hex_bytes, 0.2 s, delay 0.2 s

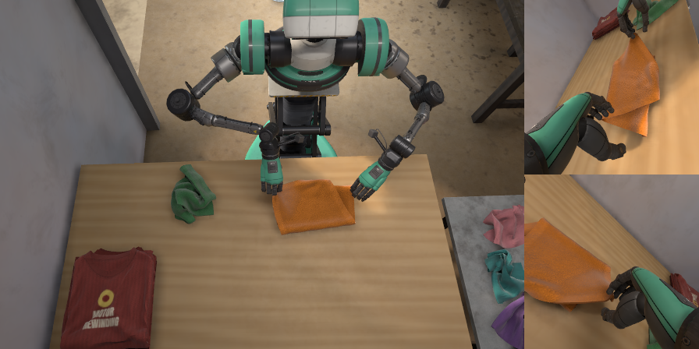R 51 1267 515, -1 100 -1, 12 -1 -99, 26, tips 15 27 125, 21 67 126, 4 67 125, -13 68 122, -28 70 109. L 365 1270 511, 0 100 0, 76 0 65, 62, tips 15 -8 125, 21 -85 126, 4 -85 125, -13 -85 122, -28 -88 109. Base. Camera 2176, 0 92 40, 100 0 0

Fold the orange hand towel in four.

7FE8357FA800800800ECC8018038018047D98048007F87FF8007CE8007FE7F78018008008008008008005B6800800800800800800800800800800800800800800800800800800
